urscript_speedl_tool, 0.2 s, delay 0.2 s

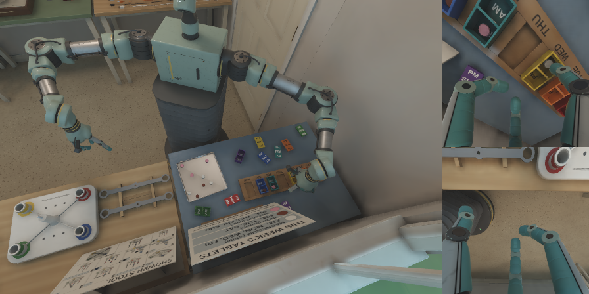R -532 860 444, 0 100 0, -98 0 21, 62, tips 0 -85 146, 13 8 147, -14 8 147. L 431 908 281, 0 100 0, 1 0 100, 59, tips 0 72 147, 18 -10 133, -18 -10 133. Base. Camera 959, 7 88 47, 100 -7 0

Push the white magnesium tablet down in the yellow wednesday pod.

speedl(in_tool([0.000, 0.000, 0.000, 0.00, 0.00, 0.00]), a=5) # right
rq_move(145) # right
set_thumb([0.000, 0.000, 0.000]) # right
set_index([0.000, 0.000, 0.000]) # right
set_middle([0.000, 0.000, 0.000]) # right
speedl(in_tool([0.000, 0.000, -0.007, 0.00, 0.00, 0.00]), a=5) # left
rq_move(149) # left
set_thumb([0.000, 0.000, 0.000]) # left
set_index([0.000, 0.000, 0.000]) # left
set_middle([0.000, 0.000, 0.000]) # left
set_base([0.000, 0.000, 0.00])
